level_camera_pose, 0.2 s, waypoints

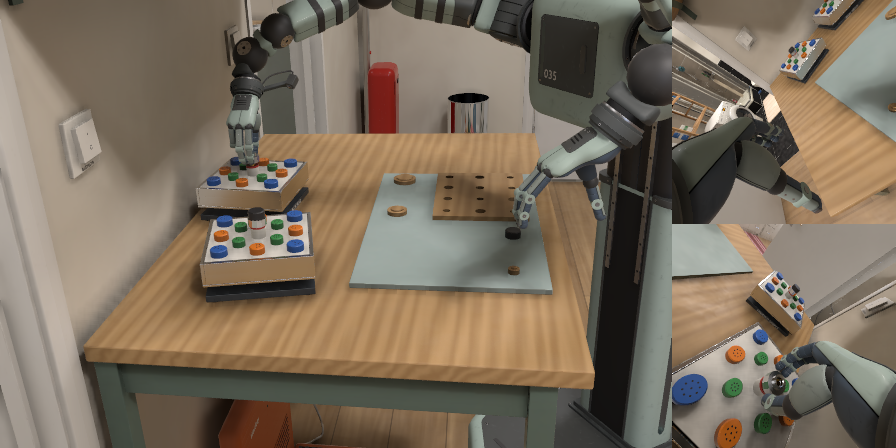R -192 452 1383, 0 100 0, -19 1 -98, 34, tips 12 16 104, 20 63 106, 6 62 105, -8 34 55. L 263 381 858, 0 100 0, 100 0 -4, 81, tips 13 10 103, 18 -89 104, 3 -89 105, -11 -90 102. Base. Camera 563, -2 40 91, 100 5 0
R452613596500600500481501402034t500500500i500500500m500500500r500500500 L566595465500600500600500496081t500500500i500500500m500500500r500500500 B500500500

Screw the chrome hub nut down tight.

R452613596500600500481500402025t501504500i500494499m500495500 L566595465499600500600501496081
